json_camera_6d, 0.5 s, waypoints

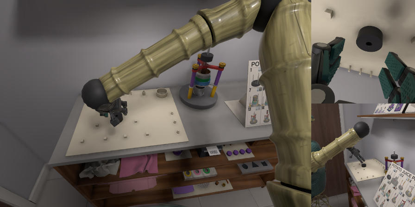R -177 30 624, -7 24 97, -99 9 -9, 70. Base. Head -3 41. Camera 526, 0 -75 -66
{"arm": {"position": [-0.177, 0.030, 0.624], "rotation": [0.112, 0.967, -0.231, -0.991, 0.092, -0.094], "gripper": 0.070}, "base": [0.000, 0.000, 0.000], "head": [-0.049, 0.719]}

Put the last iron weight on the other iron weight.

{"arm": {"position": [-0.187, 0.041, 0.645], "rotation": [0.113, 0.967, -0.230, -0.990, 0.091, -0.105], "gripper": 0.070}, "base": [0.000, 0.000, 0.000], "head": [-0.049, 0.718]}
